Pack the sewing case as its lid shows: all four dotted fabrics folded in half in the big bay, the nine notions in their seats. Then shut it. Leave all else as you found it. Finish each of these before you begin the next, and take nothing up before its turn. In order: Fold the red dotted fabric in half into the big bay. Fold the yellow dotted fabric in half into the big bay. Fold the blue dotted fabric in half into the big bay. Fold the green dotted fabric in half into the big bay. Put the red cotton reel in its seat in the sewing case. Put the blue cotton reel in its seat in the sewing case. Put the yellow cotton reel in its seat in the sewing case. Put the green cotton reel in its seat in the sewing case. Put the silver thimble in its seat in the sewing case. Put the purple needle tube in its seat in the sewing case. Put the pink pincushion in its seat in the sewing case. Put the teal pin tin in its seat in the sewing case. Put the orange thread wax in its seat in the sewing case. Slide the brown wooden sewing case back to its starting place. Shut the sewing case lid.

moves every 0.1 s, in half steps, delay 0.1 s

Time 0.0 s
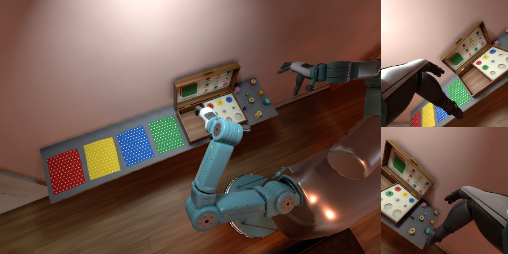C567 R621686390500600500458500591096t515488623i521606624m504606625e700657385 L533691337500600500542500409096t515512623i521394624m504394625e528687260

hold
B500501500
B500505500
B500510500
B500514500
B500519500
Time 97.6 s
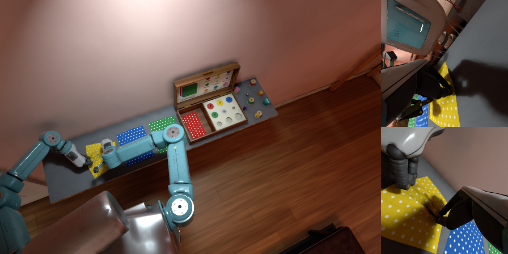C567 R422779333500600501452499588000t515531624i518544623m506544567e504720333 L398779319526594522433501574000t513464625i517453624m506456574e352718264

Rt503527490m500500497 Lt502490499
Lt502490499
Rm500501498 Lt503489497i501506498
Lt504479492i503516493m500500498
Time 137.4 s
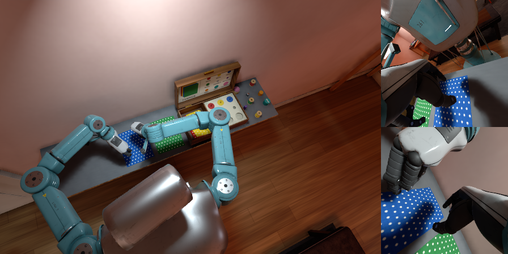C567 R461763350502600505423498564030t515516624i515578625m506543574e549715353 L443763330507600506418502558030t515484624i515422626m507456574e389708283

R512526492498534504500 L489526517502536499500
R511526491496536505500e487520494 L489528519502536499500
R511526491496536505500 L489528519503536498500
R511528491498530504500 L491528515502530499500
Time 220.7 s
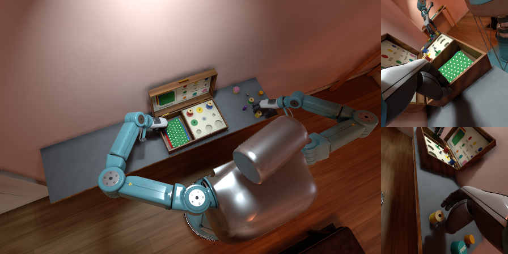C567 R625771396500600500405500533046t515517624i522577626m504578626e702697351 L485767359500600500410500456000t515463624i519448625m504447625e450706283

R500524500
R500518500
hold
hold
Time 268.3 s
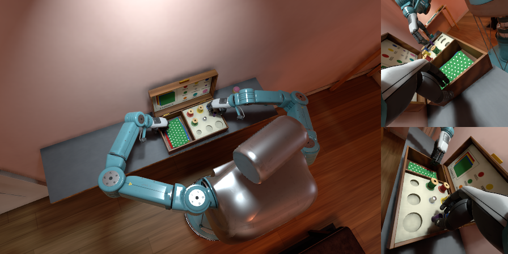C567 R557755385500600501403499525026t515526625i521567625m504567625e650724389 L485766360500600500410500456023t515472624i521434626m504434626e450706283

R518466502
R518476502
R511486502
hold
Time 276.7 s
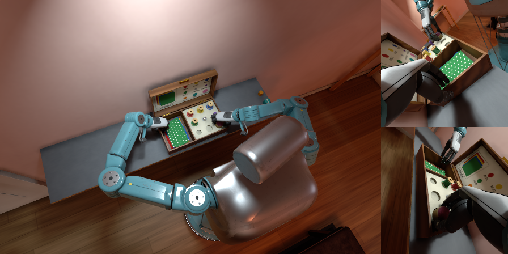C567 R563764372501600507404499528036t515522624i521572625m504573625e654732385 L485767359500600500410500456023t515472624i521434626m504434626e450706283

hold
hold
Rt500508499i500494499m501497500
Rt500503500i500498500m500499500
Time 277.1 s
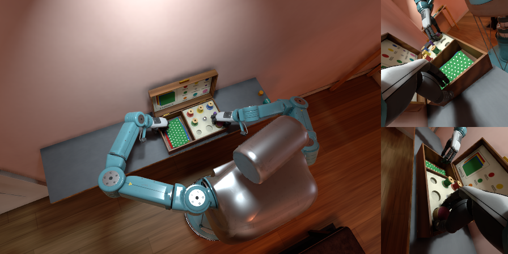C567 R563764372501600507404499528036t514522624i521572625m504573625e654732385 L485767359500600500410500456023t515472624i521434626m504434626e450706283

Rt500499500i500501500m500501500
Rt500499500i500502500
Rt500499500i500502500m500502500
Rt500498500i500502500m500503500
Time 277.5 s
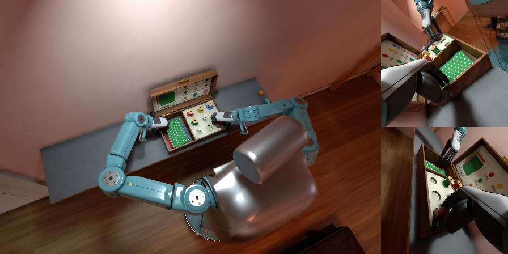C567 R563764372501600507404499528039t514520624i521574625m504574625e654732385 L485767360500600500410500456023t515472624i521434626m504434626e450706283

Rt500497500i500503500m500503500
Rt500497500
hold
Rt501498500
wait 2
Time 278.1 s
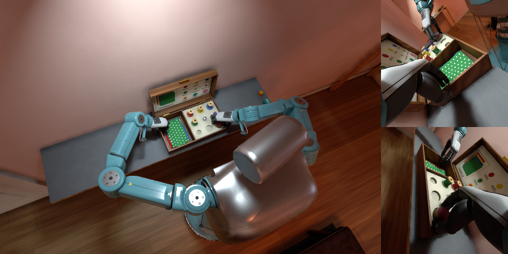C567 R563764372501600507404499528046t515516624i521577625m504577625e654732385 L485767359500600500410500456023t515472624i521434626m504434626e450706283

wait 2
R500492500
R500482500
R500472500
R501464502e493474514
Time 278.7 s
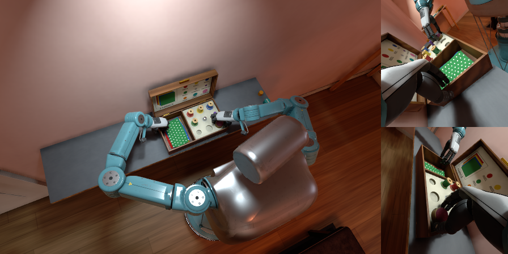C567 R563761372501600507404499528046t515516624i521577625m504577625e653730386 L485767359500600500410500456023t515472624i521434626m504434626e450706283

R505460504
R511460505
R515466505
R516476506
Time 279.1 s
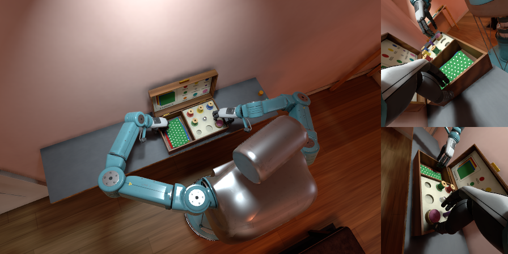C567 R565753373501600507404499528046t515516624i521577625m504577625e654725388 L485766359500600500410500456023t515472624i521434626m504434626e450706283

R511486505
hold
hold
hold
R518500512t500498500i500502500m500502500
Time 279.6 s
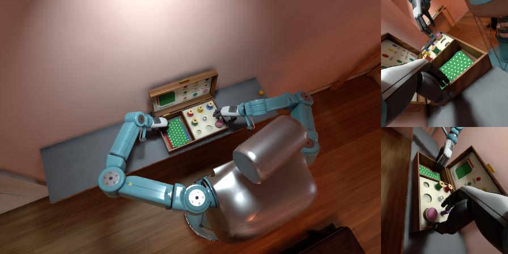C567 R566751374501600507404499528046t515516624i521577625m504577625e655724388 L485767359500600500410500456023t515472624i521434626m504434626e450706283

R536500526497498499500
R559502538
R571504546498496501500
R578504549497496502500
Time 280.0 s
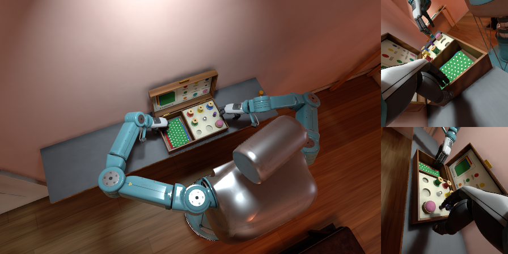C567 R573751378502600506404500527050t515514624i521579625m504579625e665722385 L485767360500600500410500456023t515472624i521434626m504434626e450706283

R578504549496498501500
R578506549
R578506549497498499500
R578506549
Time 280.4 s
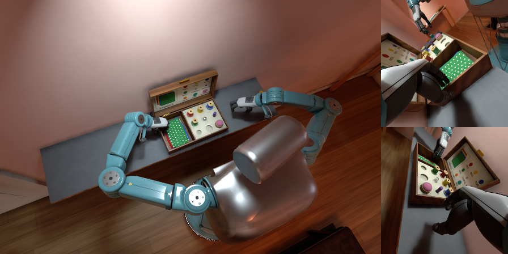C567 R592752390501600503403500525050t515514624i521579625m504579625e687713371 L485767360500600500410500456023t515472624i521434626m504434626e450706283

R580508548498498501500
R581508550498500501500
R584510550497500499500
R586512551
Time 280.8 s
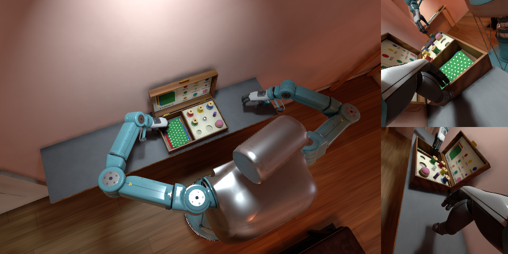C567 R608754400500600502403499525050t515514624i521579625m504579625e697705361 L485767359500600500410500456023t515472624i521434626m504434626e450706283

R586512551
R585514549500500500500
R581518547
R572522541499500498500
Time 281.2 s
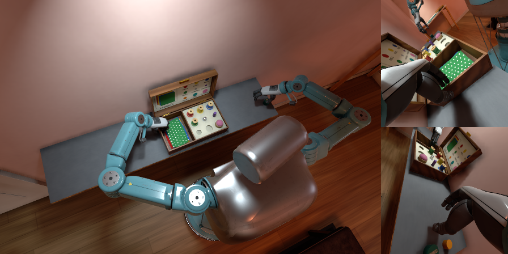C567 R626757411499600501403499525050t515514624i521579625m504579625e700701356 L485767359500600500410500456023t515472624i521434626m504434626e450706283

R562526536
R546542527
R534556518500500500500
R518554510
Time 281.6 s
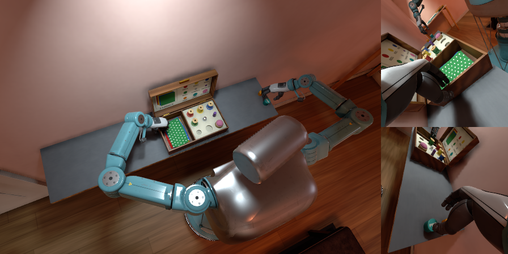C567 R638762417500600500403500525050t515514624i521579625m504579625e700701356 L485767359500600500410500456023t515472624i521434626m504434626e450706283

R507546503
R501536502
R498530501
R500522500
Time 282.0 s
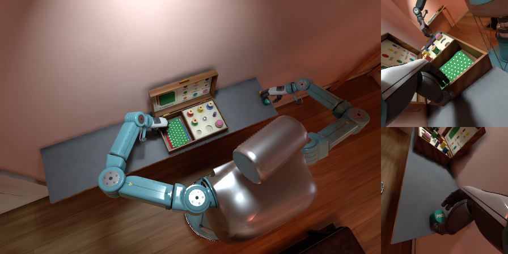C567 R640773418500600500403499525050t515514624i521579625m504579625e699704357 L485767359500600500410500456023t515472624i521434626m504434626e450706283

R500514500
hold
hold
hold
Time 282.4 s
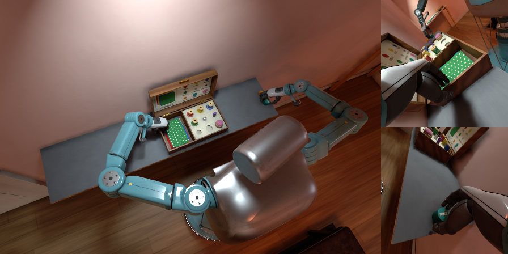C567 R640776418500600500403500525050t515514624i521579625m504579625e699705358 L485767360500600500410500456023t515472624i521434626m504434626e450706283

Rt500506500i500494500m501494500
Rt500512500i500489500m501489500
Rt500512500i500488500m500488500
Rt500501500i500499500m500499500
Rt501503499i500497499m500499499
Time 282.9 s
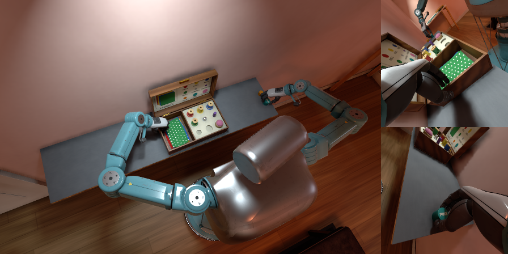C567 R640775418500600500403500525031t515524625i521569626m504569626e699705358 L485767360500600500410500456023t515472624i521434626m504434626e450706283

Rt501509498i500495498m500498499
Rt501512497i500491498m500495499
hold
hold
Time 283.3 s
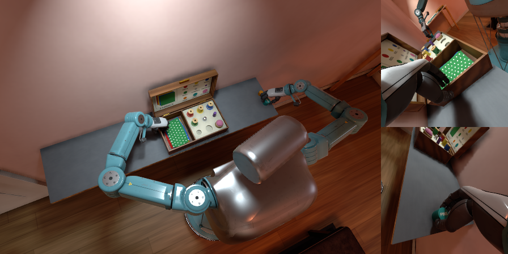C567 R640775418500600500403500525029t515525624i522568625m504569625e699705358 L485767360500600500410500456023t515472624i521434626m504434626e450706283

hold
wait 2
R499484498
R497468495
R492454491
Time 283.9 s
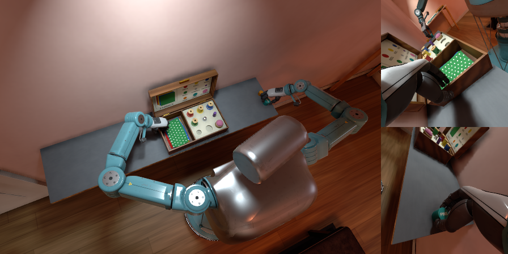C567 R640773418500600500403500525028t515525624i522568625m504569625e699703357 L485767360500600500410500456023t515472624i521434626m504434626e450706283

R485450488
R477452484
R471460481
R461466473
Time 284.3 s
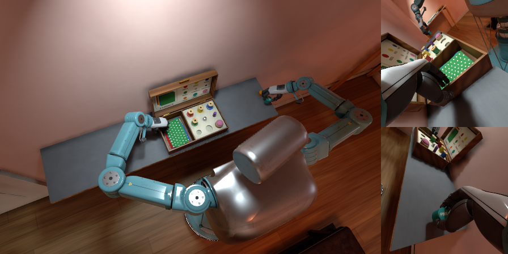C567 R636764415500600501403500525028t515525624i522568625m504569625e700700355 L485767360500600500410500456023t515472624i521434626m504434626e450706283

R450468468
R440468463
R432470459
R425474456
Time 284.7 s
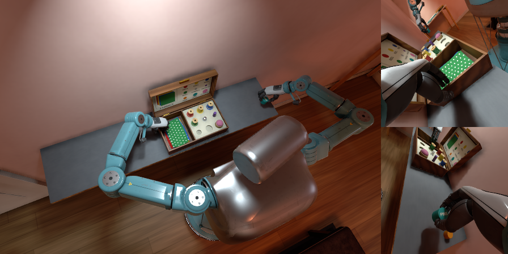C567 R625757408500600500403500525028t515525624i522568625m504569625e700701356 L485767359500600500410500456023t515472624i521434626m504434626e450706283

R419474453
R414476449e475526538
R411480449
R408482448
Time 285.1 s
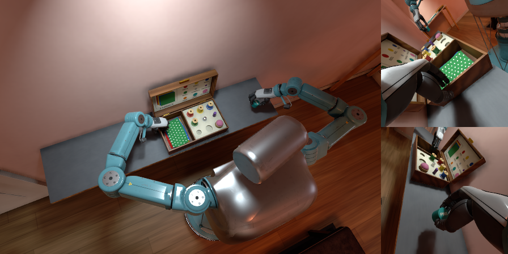C567 R608752398500600501403500525028t515525624i522568625m504569625e695706364 L485767360500600500410500456023t515472624i521434626m504434626e450706283

R408484448
R411486449
R412490450
R415494451
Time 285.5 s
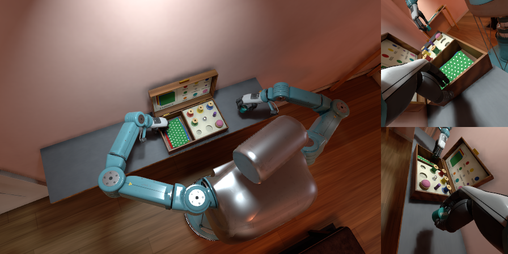C567 R589749387500600500403500525028t515525624i522568625m504569625e681715377 L485767360500600500410500456023t515472624i521434626m504434626e450706283

R416496452
R414500449e400524549
R408504448
R406506449
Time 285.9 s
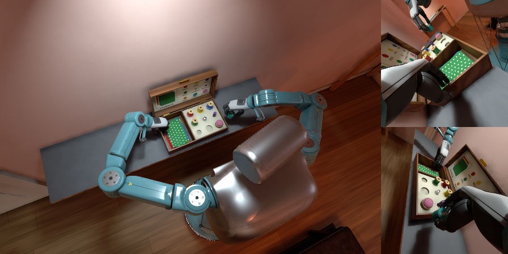C567 R571748377500600500403500525028t515525624i522568625m504569625e660721387 L485766360500600500410500456023t515472624i521434626m504434626e450706283

R411508453
R429510461
R446512469
R466518482
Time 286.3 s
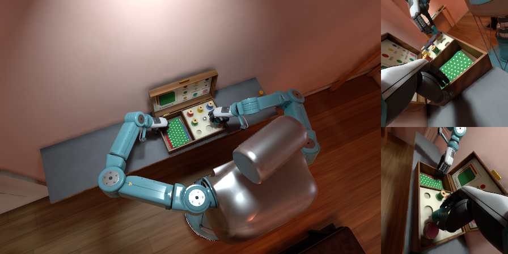C567 R554750368500600500403500525028t515525624i522568625m504569625e639725391 L485767359500600500410500456023t515472624i521434626m504434626e450706283

R482524490
R492530496
R495534496
R497532499
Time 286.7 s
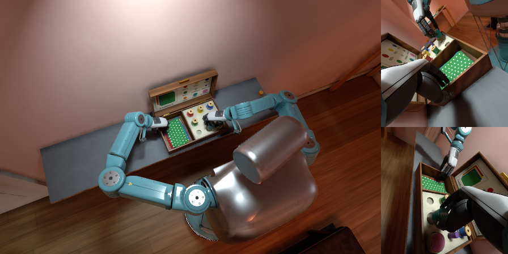C567 R550755366500600500403500525028t515525624i522568625m504569625e637728390 L485767360500600500410500456023t515472624i521434626m504434626e450706283

R497524499
R500514500
hold
hold
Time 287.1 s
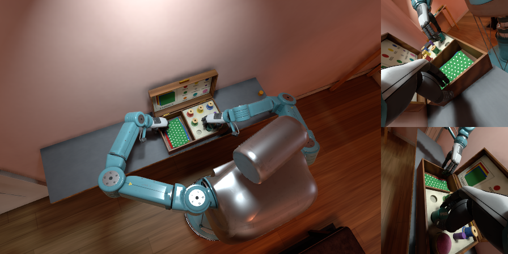C567 R550760366500600500403500525028t515525624i522568625m504569625e638731388 L485767360500600500410500456023t515472624i521434626m504434626e450706283

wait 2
R501500502
R501502502
R501504502t500509498m500496498
R500506500
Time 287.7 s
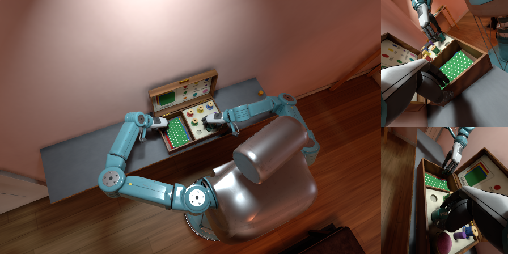C567 R550760366500600500403500525028t515525624i522568625m504568625e639731388 L485767359500600500410500456023t515472624i521434626m504434626e450706283

R500508500
R500508500
R500510500
R500510500
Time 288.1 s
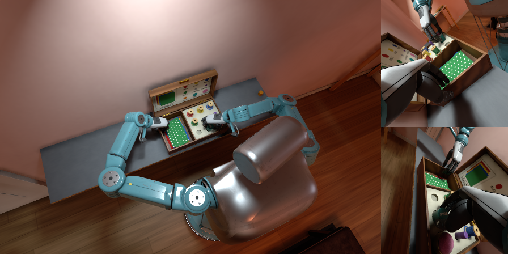C567 R550762366500600500403500524028t515525624i522568625m504568624e639732388 L485767359500600500410500456023t515472624i521434626m504434626e450706283

R500508500
R500504500
hold
hold
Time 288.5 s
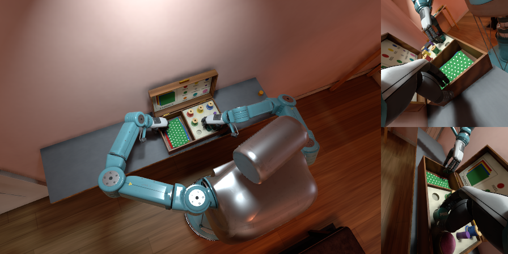C567 R550763366500600500403500525028t515525624i522568625m504568624e639733388 L485767359500600500410500456023t515472624i521434626m504434626e450706283

Rt500508499i499495499m500497499
Rt500503500i500498500m500499500
Rt500499500i500501500m500501500
Ri500501500m500502500
Rt500498500i500502500m500502500
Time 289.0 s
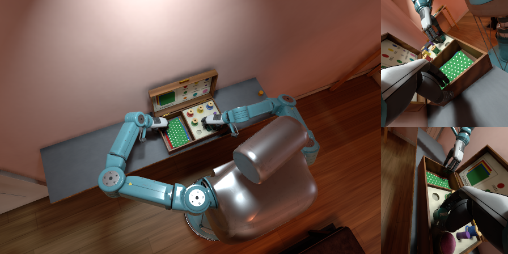C567 R550763366500600500403500525031t515523624i521569625m504569624e639733388 L485767359500600500410500456023t515472624i521434626m504434626e450706283

Rt500498500i500502500m500502500
Rt500497500i500503500m500503500
hold
Ri500503500m500503500
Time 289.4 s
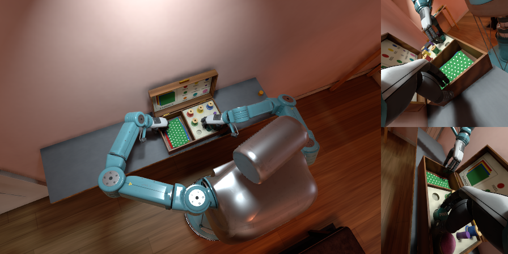C567 R550763366500600500403500525038t515520624i521573625m504573624e639733388 L485767359500600500410500456023t515472624i521434626m504434626e450706283

hold
Rt501499500i500502500m500502501
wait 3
R500494500
R500484500
R500472500
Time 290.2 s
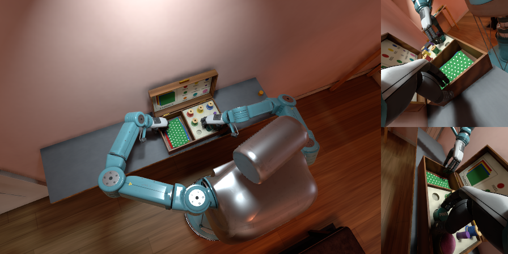C567 R550762366500600500403500524041t515519624i521575625m504575625e639732388 L485767360500600500410500456023t515472624i521434626m504434626e450706283

R501462502
R505456504e497470514
R511458505e503468512
R513462506
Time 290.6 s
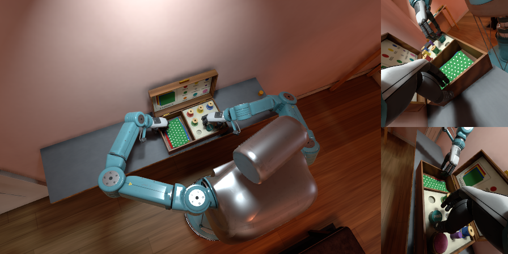C567 R551754366500600500403500524041t515519624i521575625m504575625e638727390 L485767359500600500410500456023t515472624i521434626m504434626e450706283

R516472506
R511484505
R504494502
hold
